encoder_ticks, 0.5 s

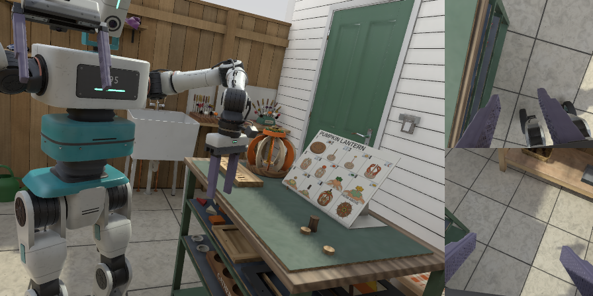R joints 152 51 -112 113 107 -91 66, 443 -250 401, 49 -9 -87, -17 -99 0, 128. L joints 110 25 -116 82 111 -76 48, 526 144 133, 0 0 -100, -4 -100 0, 57. Torso joints 402. Base. Camera 1047 -504 459, -62 75 -24, 74 66 16
3779,2625,774,3331,3268,1018,2798,128,3300,2336,725,2985,3309,1184,2597,57,402,0,0,2048

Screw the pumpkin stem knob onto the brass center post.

3780,2627,775,3334,3268,1018,2799,128,3301,2336,724,2987,3308,1184,2598,57,402,115,14,2206
